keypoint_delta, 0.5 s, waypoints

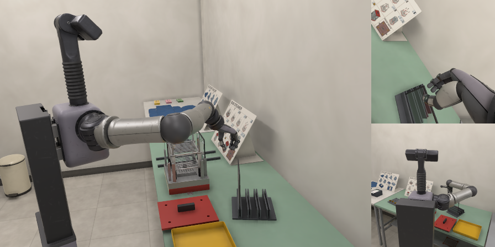R 143 469 1166, 0 100 2, 94 0 34, 16, tips 13 25 104, 18 54 105, 3 53 105, -11 54 102. Base. Camera 1503, -2 29 96, 100 6 0

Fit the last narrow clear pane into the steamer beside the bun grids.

R536547447497499506501500485t500499500i500500500m500500500r500500500 B500500500
